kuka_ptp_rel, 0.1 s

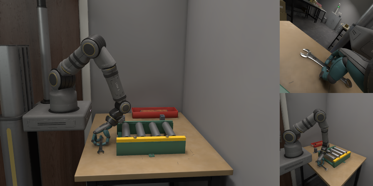R joints 40 46 25 125 -48 61 -152, 247 -140 -1, -1 -25 -97, -100 -4 2, 4, tips 15 26 90, 15 48 92, 6 38 54. Torso joints 579. Base. Camera 331 -1133 465, 10 97 -21, 100 -10 1

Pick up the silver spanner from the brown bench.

PTP_REL {A1 0.31, A2 -0.98, A3 0.41, A4 0.44, A5 0.49, A6 0.39, A7 -0.43}
GRIP(0.5)
SET_thumb({thumb_x 0.8, thumb_y 2.4, thumb_z -0.6})
SET_index({index_x 0.8, index_y -1.8, index_z -0.6})
